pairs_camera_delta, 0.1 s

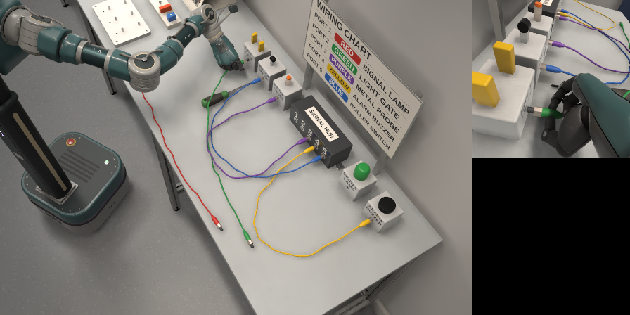R 14 -334 1691, 40 34 85, 35 80 -48, 2, tips 16 34 107, 19 57 108, 6 45 62, -10 43 56, -22 42 51. Base. Camera 1300, 0 -52 -86

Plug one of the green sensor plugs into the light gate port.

position x=+4 y=-2 z=+1 rotation rx=+0.2 ry=+0.6 rz=+0.1 grip=-2 thumb thumb_x=+2 thumb_y=+9 thumb_z=-4 index index_x=+1 index_y=-9 index_z=-5 middle middle_x=+0 middle_y=+0 middle_z=+0 ring ring_x=+0 ring_y=+0 ring_z=+0 little little_x=+0 little_y=+0 little_z=+0 | base forward=+0 left=+0 turn_left=+0.0
